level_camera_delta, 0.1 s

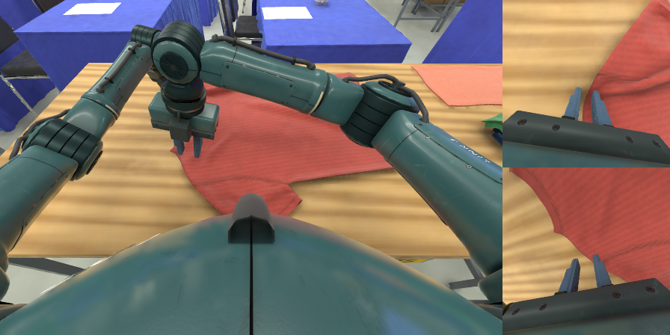R -136 335 292, -19 98 3, 98 20 -9, 25. L -233 398 598, 1 91 42, 96 10 -24, 20. Base. Head 0 54. Camera 1216, 0 81 59, 100 0 0

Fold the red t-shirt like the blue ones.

R546491504499509498502 L500501500500500500499 B500500500 E500500
